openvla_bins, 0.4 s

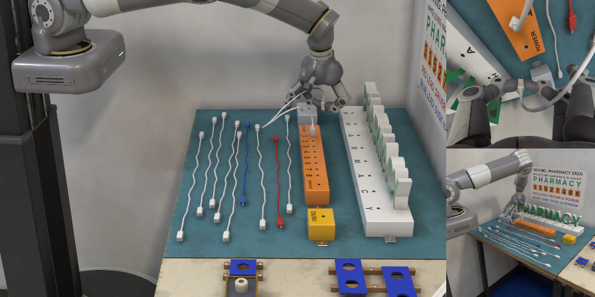R 276 -113 1981, 13 74 66, -85 -26 46, 6, tips 0 -16 157, 30 98 175, 0 14 159, -30 98 175. Base. Camera 1660, -3 -90 -44

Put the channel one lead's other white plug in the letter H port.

146 120 119 118 190 178 0 128 128 128 128 127 129 128 128 128 128 127 129 128 128 128
